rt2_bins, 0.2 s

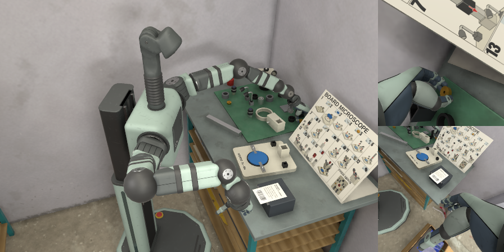R 378 -306 254, -48 5 -88, 71 60 -35, 81, tips 13 -10 103, 18 89 104, 3 90 105, -11 90 102. L 652 472 42, 0 1 -100, -97 -25 0, 18, tips 13 -23 104, 20 -53 105, 5 -54 105, -8 -34 50. Base. Camera 432 -1028 1209, -19 75 -64, 98 21 -4

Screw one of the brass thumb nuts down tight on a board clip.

0 128 128 128 128 128 128 0 128 128 128 128 128 128 128 128 128 128 128 128 120 121 135 128 128 130 246 127 128 127 128 128 128 128 128 128 128 127 127 128 128 128
